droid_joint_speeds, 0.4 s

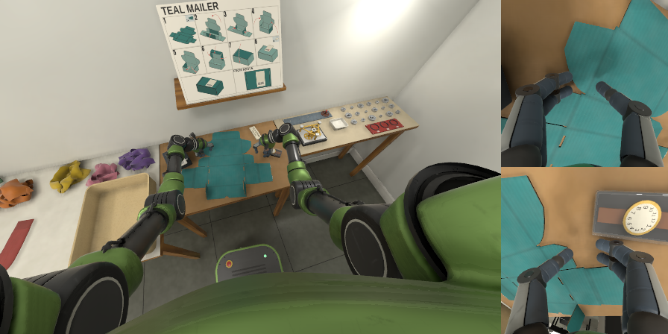R joints 8 27 62 54 -78 97, 668 -187 37, 9 23 -97, -36 -90 -24, 34, tips 0 -26 145, 12 25 146, -12 26 147. L joints 1 33 49 55 -63 80, 744 135 33, 32 -15 -93, 22 -95 23, 34, tips 0 26 146, 12 -26 147, -12 -25 146. Torso joints 661. Base. Camera 102 -13 851, 51 -10 -86, -19 -98 0

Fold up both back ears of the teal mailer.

[0.03, -0.18, 0.29, -0.03, 0.01, 0.14, 0.73, 0.000, 0.000, 0.000, 0.000, 0.000, 0.000, 0.000, 0.000, 0.000, -0.03, 0.05, -0.16, 0.06, 0.03, -0.14, 0.73, 0.000, 0.000, 0.000, 0.000, 0.000, 0.000, 0.000, 0.000, 0.000, 0.000, 0.000, 0.000, 0.000]
